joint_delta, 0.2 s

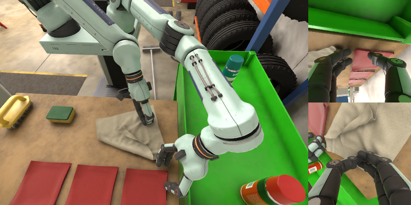R joints -46 76 8 70 133 -39 70, 570 374 819, 40 25 -88, -75 -47 -47, 0, tips 0 -4 174, 15 3 176, -15 3 176. L joints 42 83 93 32 134 -108 37, 767 455 831, 17 -44 -88, 96 26 6, 44, tips 0 35 177, 15 -32 178, -15 -33 178. Torso joints 490. Camera 872 433 1345, -60 -6 -80, -8 100 -2

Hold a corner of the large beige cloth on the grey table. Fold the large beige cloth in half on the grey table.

R500502500499500500500500t500521487i500483491m500483491 L478497501458499495482499t500500500i500501500m500500500
